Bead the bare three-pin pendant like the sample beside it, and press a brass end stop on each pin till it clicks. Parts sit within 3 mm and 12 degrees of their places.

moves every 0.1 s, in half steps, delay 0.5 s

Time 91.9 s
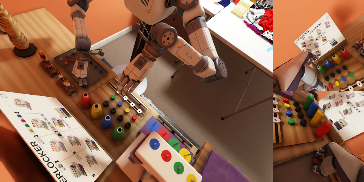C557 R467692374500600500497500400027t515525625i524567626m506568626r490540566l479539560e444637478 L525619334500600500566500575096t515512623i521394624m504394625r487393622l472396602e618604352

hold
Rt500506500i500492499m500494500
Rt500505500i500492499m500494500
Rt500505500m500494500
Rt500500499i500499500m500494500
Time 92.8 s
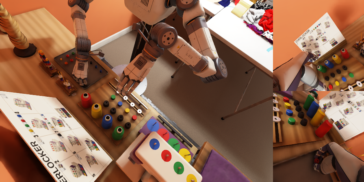C557 R468693374500600500497500400013t515532625i524559626m506560626r490540566l479539560e445637477 L525619334500600500566500575096t515512623i521394624m504394625r487393622l472396602e618604352

R500494500i499495499m500497499r500500497l501501497
R500482500t502508498r500500497
R500460498
R498434500i498494498m500496498r500500497l500500498
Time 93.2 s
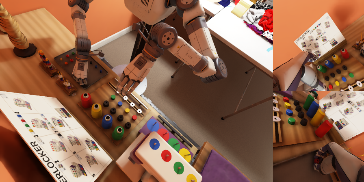C557 R468693374500600500497500400011t515532624i524558626m506558625r490540565l478539558e445637477 L525619334500600500566500575096t515512623i521394624m504394625r487393622l472396602e618604352

R488414498e469468494
R472400496e461458493
R456400496m500497499r500501499l500501499e460452495
R446402495e462450495
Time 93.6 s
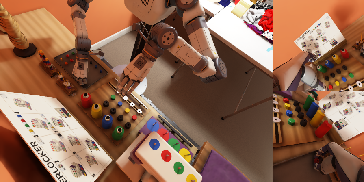C557 R468692374500600500497500400010t514533624i525558626m506559626r490540562l479540555e444637478 L525620334500600500566500575096t515512623i521394624m504394625r487393622l472396602e618604352

R439406492
R435412485r499501499
R433434471
R434464453
